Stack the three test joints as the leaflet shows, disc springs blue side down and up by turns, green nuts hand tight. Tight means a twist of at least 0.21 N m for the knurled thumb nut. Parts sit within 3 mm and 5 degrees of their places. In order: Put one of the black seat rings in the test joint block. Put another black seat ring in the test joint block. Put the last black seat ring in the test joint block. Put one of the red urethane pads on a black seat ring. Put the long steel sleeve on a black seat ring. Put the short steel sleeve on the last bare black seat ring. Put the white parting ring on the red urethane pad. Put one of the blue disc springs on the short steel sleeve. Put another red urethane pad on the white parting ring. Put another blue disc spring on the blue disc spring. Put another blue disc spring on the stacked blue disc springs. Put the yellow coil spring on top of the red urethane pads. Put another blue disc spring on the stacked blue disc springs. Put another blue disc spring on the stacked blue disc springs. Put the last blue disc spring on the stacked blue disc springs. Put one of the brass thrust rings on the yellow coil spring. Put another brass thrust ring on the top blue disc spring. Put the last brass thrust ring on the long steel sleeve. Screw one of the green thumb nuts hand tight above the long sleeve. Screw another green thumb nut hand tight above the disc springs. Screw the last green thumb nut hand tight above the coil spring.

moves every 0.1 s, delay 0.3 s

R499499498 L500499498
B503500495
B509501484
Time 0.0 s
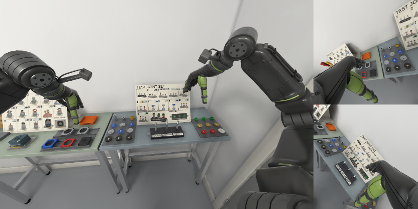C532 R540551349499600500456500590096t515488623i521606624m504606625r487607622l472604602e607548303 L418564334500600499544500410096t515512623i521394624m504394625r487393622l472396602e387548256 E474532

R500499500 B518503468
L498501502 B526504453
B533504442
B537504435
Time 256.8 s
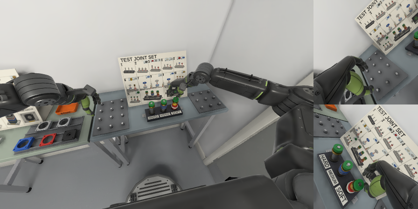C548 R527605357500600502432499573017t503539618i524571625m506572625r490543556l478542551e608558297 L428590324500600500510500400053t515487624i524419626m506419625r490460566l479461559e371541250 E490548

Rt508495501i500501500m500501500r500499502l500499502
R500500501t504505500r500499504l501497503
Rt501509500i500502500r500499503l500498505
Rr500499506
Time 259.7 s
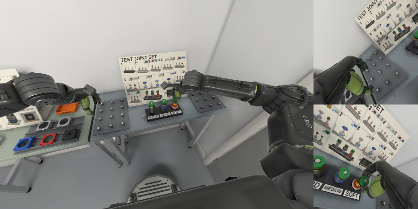C548 R528606354500600500500500600021t507529623i524565624m506566625r490542557l478541551e601560303 L429590324500600500510500400053t515487624i524419626m506419625r490460566l479461559e371541251 E490548

Rt517530488i496485495m500487494
R499499499500500500500
hold
Rt510519494i498490497m500492497
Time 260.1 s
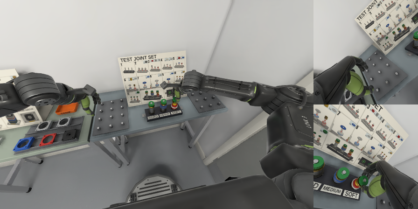C548 R528606354500600500496500600021t510529623i525566625m506565624r490543556l478541551e601560303 L428589324500600501510501400053t515487624i524419626m506419625r490460566l479461559e370541251 E490548

R498500499t502503500i500498500m500499500
Rt500498500i501502500m500502500
Rt501497500i500504500m500504500
R499494498t502491500i500508500m500508500r500499501l500499501
R499480498t505488500i499511500m500512500r500497503l500499504
R505468499t505490500i499506500m500509500r500498506l500499503
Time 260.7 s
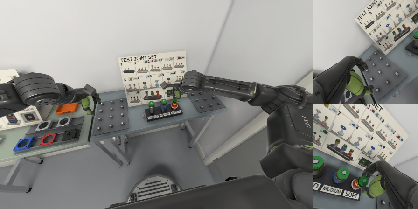C548 R528606354500600501497499600025t509527624i525567625m506566625r490543556l478541551e601560303 L428590324500600501510501400053t515487624i524419626m506419625r490460566l479461559e370541251 E490548

R518464501500499500500t503496500m500504500r500499504l501499506
R533469503500498500500r500500503
R545482504500497500500r500500502l501499504e529489473
R553492505500497500500t501501501r500500502l500500502
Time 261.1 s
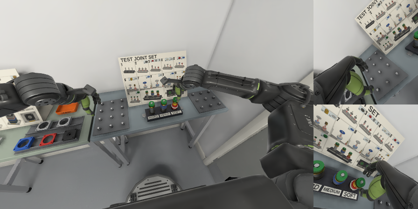C548 R529597354500600501496499600047t514516624i524577625m506578625r490540560l478540554e604556301 L429590324500600500510500400053t515487624i524419626m506419625r490460566l479461559e371541251 E490548

R555496506499498500500r500500502
R550496505499498500500r500500502l500500501
R539496504500498500500m500500501r500500502
R526497502500498500500r500500502
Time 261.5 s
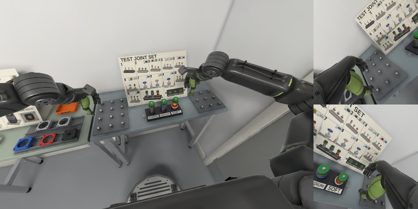C548 R549590356500600501492499600046t515516624i524577625m506577625r490540563l479539559e616552288 L428589324500600501510501400053t515487624i524419626m506419625r490460566l479461559e370541251 E490548

R512498501
hold
hold
hold
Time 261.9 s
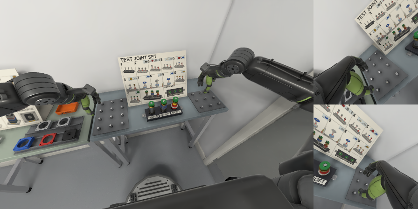C548 R564589358500600500489500599045t515517625i524577625m506577626r490540566l479539560e621552281 L428589324500600501510501400053t515487624i524419626m506419625r490460566l479461559e370541251 E490548

hold
hold
R499499498
hold
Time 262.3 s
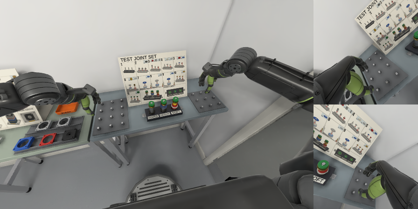C548 R564589358500600500489500599045t515517625i524577625m506577626r490540566l479539560e621552281 L428589324500600500510500400053t515487624i524419626m506419625r490460566l479461559e370541251 E490548

R499499499
hold
hold
hold
hold
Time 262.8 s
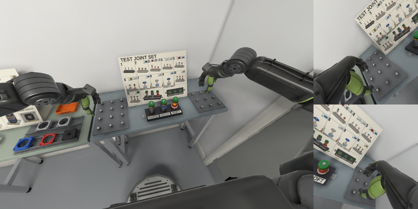C548 R563589358500600500489500599045t515517625i524577625m506577626r490540566l479539560e621552281 L428589324500600501510501400053t515487624i524419626m506419625r490460566l479461559e370541251 E490548

hold
hold
hold
hold
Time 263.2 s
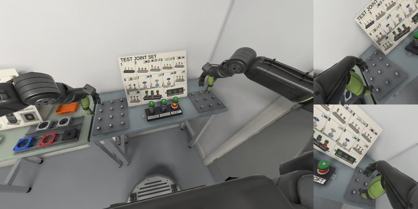C548 R563589358500600500489500599045t515517625i524577625m506577626r490540566l479539560e621552281 L428589324500600501510501400053t515487624i524419626m506419625r490460566l479461559e370541251 E490548

hold
hold
hold
hold
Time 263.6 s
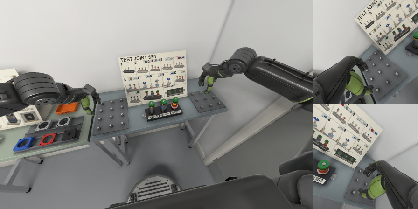C548 R563589358500600500489500599045t515517625i524577625m506577626r490540566l479539560e621552281 L428589324500600501510501400053t515487624i524419626m506419625r490460566l479461559e370541251 E490548

done
